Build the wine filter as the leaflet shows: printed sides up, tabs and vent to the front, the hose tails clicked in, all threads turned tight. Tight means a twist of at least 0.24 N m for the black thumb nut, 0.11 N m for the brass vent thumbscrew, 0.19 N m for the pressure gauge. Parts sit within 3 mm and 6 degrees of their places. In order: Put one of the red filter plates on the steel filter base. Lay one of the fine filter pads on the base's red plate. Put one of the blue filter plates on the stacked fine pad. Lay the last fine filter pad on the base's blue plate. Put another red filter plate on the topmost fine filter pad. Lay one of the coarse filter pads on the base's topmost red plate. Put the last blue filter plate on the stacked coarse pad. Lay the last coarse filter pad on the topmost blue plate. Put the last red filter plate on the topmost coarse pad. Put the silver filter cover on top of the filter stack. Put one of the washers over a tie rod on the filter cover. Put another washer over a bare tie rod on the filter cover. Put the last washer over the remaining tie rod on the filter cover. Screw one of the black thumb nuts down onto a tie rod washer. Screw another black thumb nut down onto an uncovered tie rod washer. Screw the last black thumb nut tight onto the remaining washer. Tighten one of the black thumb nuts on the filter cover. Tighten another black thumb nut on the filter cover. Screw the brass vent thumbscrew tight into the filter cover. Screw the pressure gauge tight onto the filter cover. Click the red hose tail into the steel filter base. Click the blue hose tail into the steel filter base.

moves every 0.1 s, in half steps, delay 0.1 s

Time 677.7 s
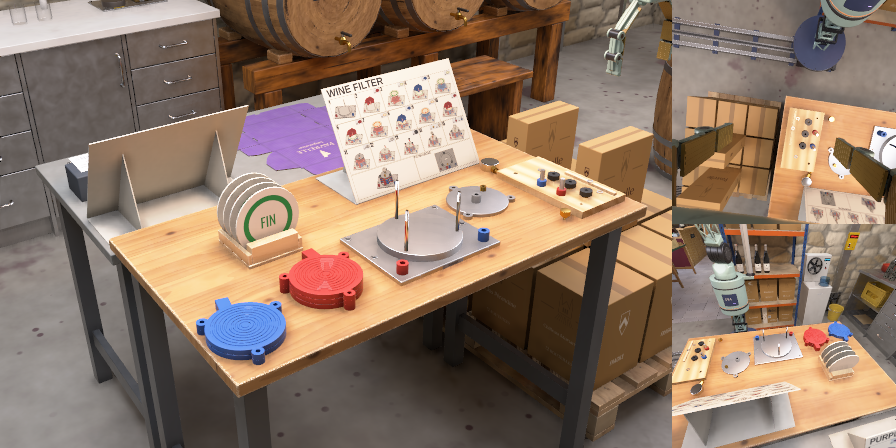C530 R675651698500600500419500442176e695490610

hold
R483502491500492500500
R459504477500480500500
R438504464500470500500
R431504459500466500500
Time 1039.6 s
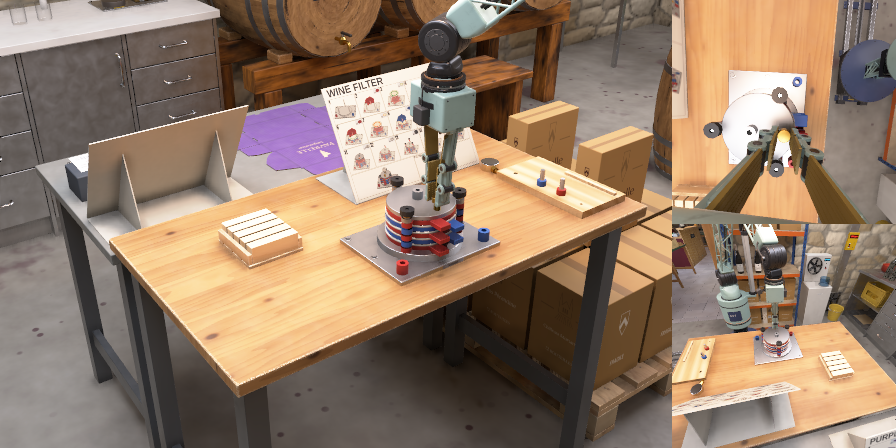C530 R550695626500600500543500410023e635542580

R502498499500578500500
R502498499500578500500
R502498499498578501500
R502498499499578498500
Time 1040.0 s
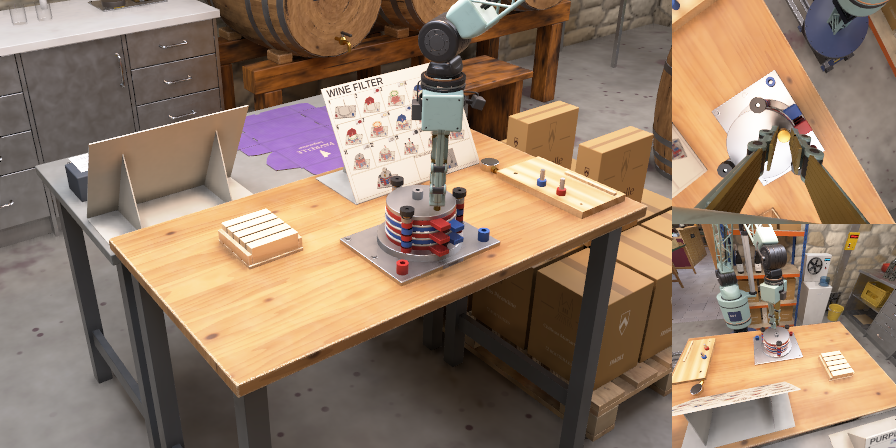C530 R550695626500600500483500401023e635542580

R503498498499578498500
R502498496497578499500
R502498496498578501500
R502498496500578500500
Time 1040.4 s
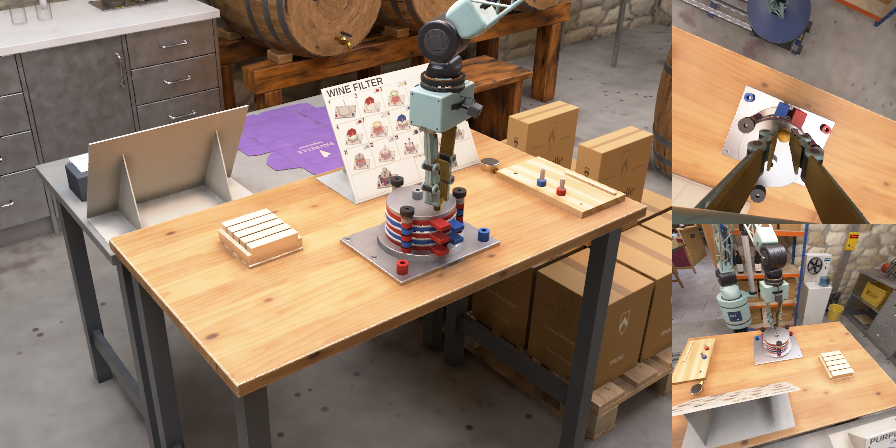C530 R550695626500600500429500429023e635542580

R502498496499578498500
R501498497497578499500
R501498497497578499500
R501498497500578500500
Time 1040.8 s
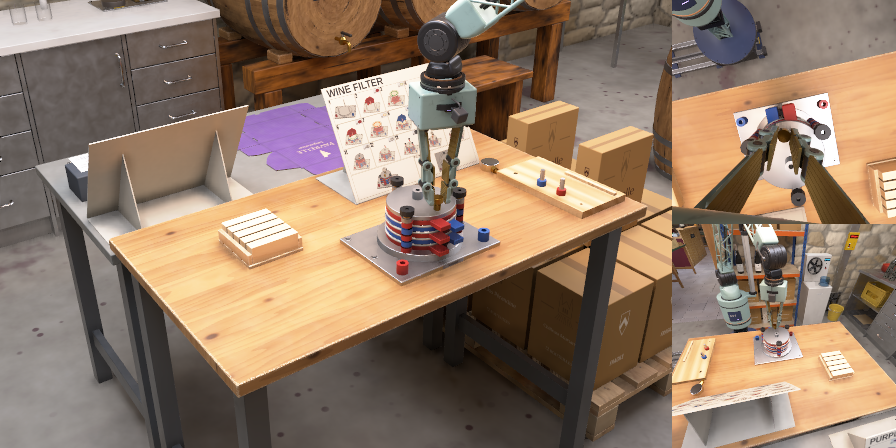C530 R550695626500600500402500483023e635542580

R501498497500578500500
R500498496498578501500
R500498496498578501500
R500498496498578501500
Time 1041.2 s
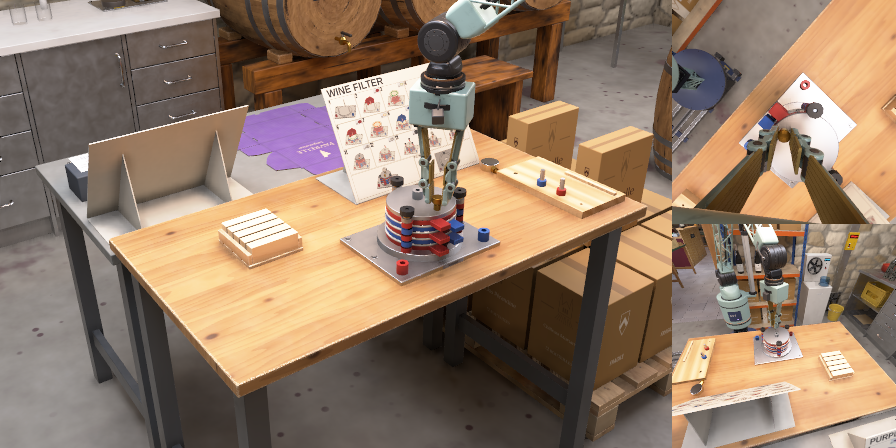C530 R551695626500600501409500542023e635542580

R501498497498578501500
R499498498498578501500
R498498497500578500500
R498498497500578500500
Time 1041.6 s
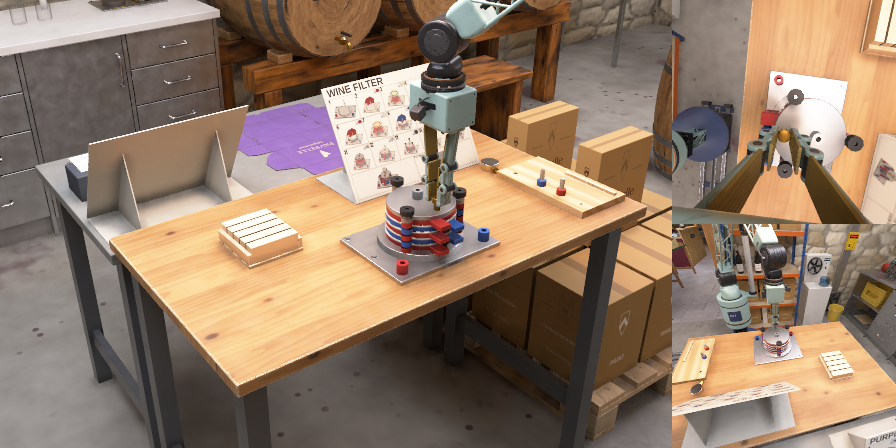C530 R551695626500600500450500587023e635542580

R498498497498578501500
R499498498499578503500
R499498498499574503500
R499498498498560501500
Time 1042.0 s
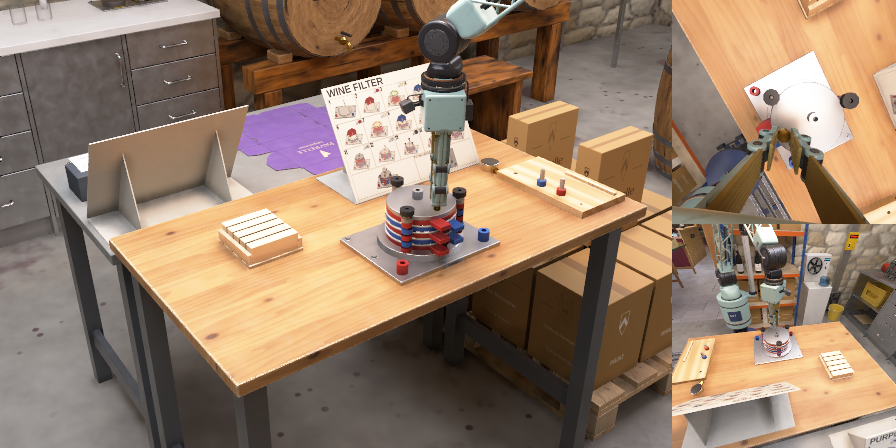C530 R551695626500600500508500600023e635542580

R497498499500540500500
R499498498500518500500
hold
hold
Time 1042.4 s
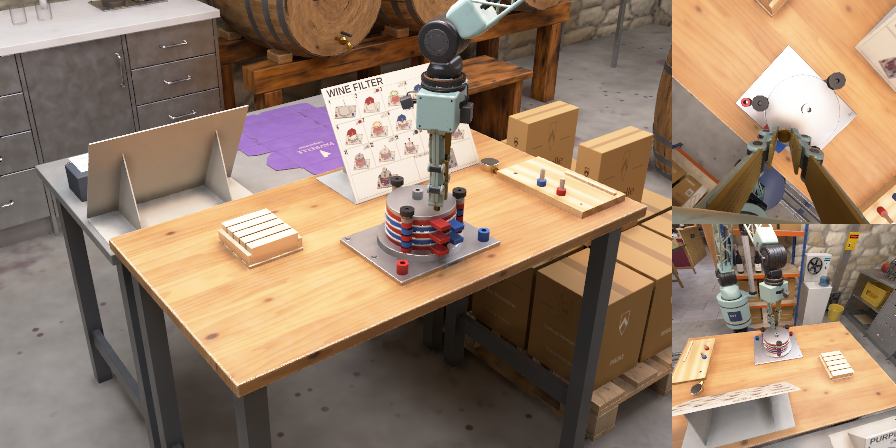C530 R551695626500600500533500594023e635542580

R497498499500500500510
R499498498500500500508
hold
hold
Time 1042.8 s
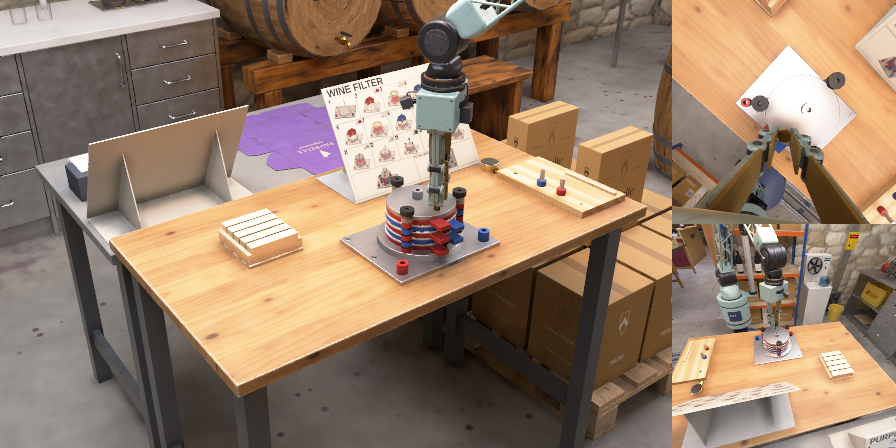C530 R551695626500600500534500594027e635542580

hold
hold
R500500500500484500500
R498500501500452500500
R500500500500428500500
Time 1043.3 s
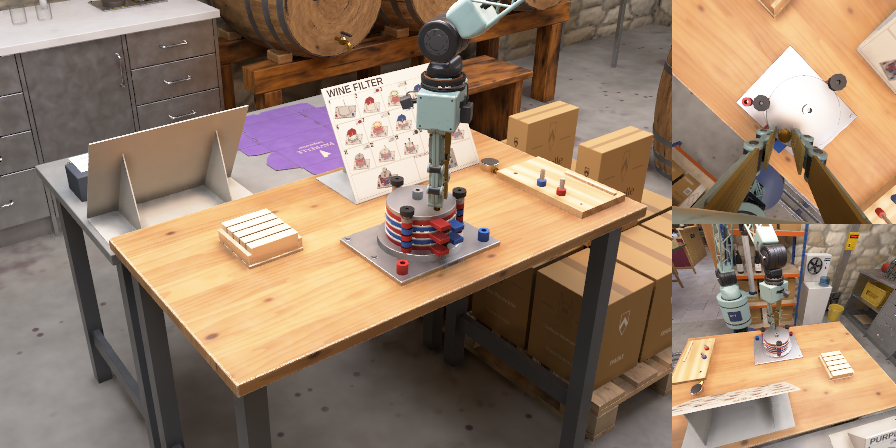C530 R551695626500600500529500596031e635542580

R500500500500420500500
R500500500500420500500
R500500500500420500500
R500500500500420500500
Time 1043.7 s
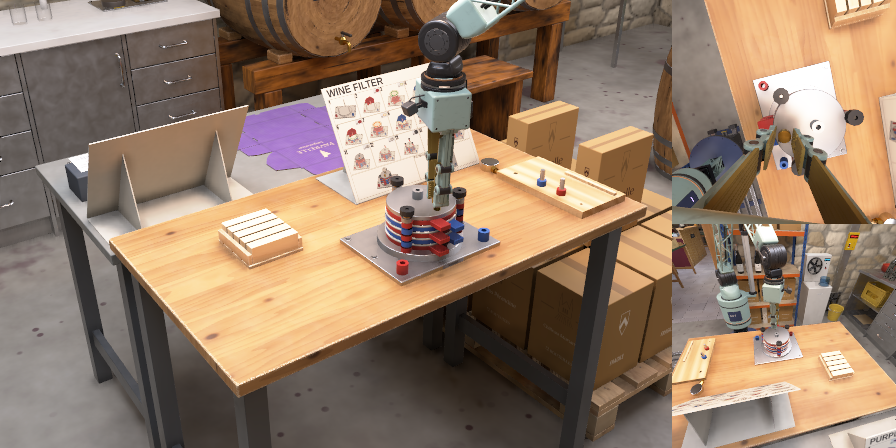C530 R551695626500600500470500596031e635542580

R500500500500422500500
R500500500499422498500
R500500500499422498500
R500500500500422500500
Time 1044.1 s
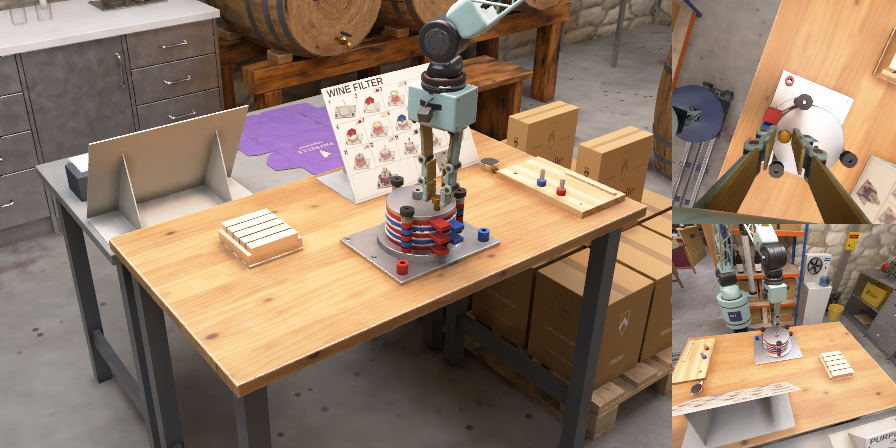C530 R551695626500600500420500560031e635542580

R500500500500420500500
R500500500500428500500
R500502500500444500500
R500500500500462500500
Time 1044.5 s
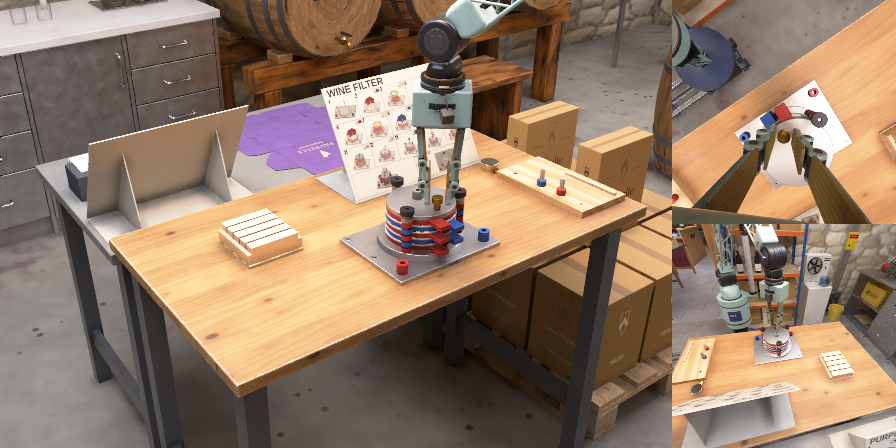C530 R550695626500600500400500505031e635542580

R500500500500484500500
hold
hold
R500500500500500500483
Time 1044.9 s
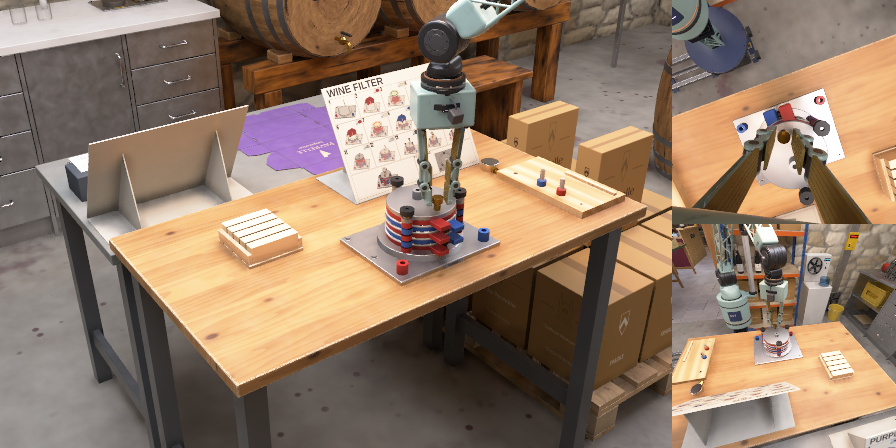C530 R551695626500600500401500488031e635542580

hold
hold
hold
hold
hold
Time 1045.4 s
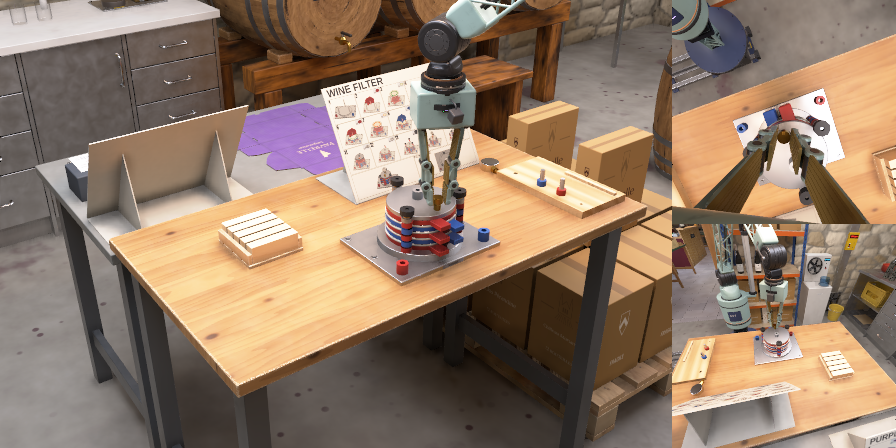C530 R551695626500600500401500488023e635542580

R500500500500516500500
R500500500500548500500
R500500500500572500500
R501500502500578500500
